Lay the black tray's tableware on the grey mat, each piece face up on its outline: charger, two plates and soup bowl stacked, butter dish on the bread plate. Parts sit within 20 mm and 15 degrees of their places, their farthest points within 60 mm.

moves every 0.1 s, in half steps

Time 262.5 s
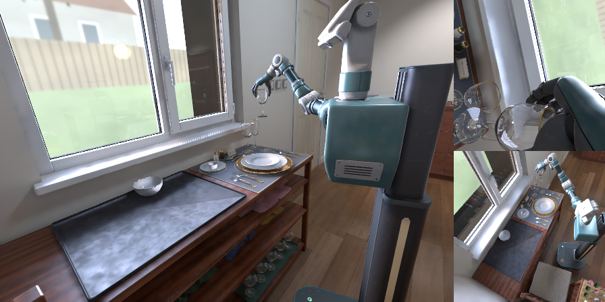C518 R562522595504591542401499512066t515507625i521588626m504588626r487583622l472585609e611532522

hold
hold
hold
hold
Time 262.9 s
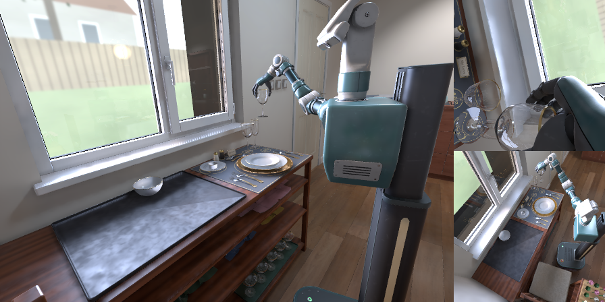C518 R561522596504591542401499512066t515507625i521588626m504588626r487583622l472585609e611532522

R506508502500498500500
R509524509500494500500
R513550519500492500500
R519572526502490501500
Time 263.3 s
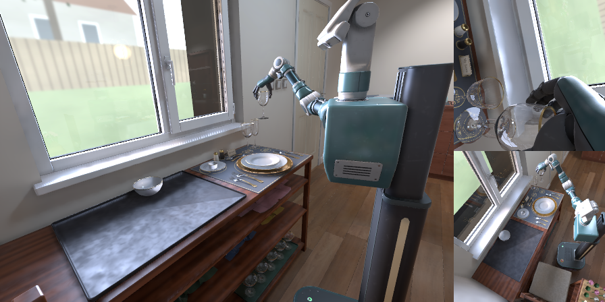C518 R563527598503591542400499509066t515507625i521588626m504588626r487583622l472585609e613533522

R520596527502488501500
R520610527500486500500
R518620523500488500500
R513622519500490500500
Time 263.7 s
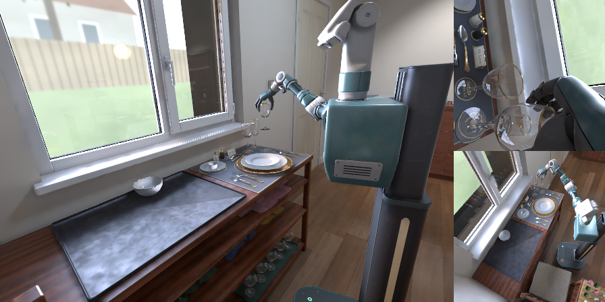C518 R566548604499591542400499500066t515507625i521588626m504588625r487583622l472585609e621541521

R512616514502492501500
R510610510502494501500
R510598507
R506584502500498500500e509520494
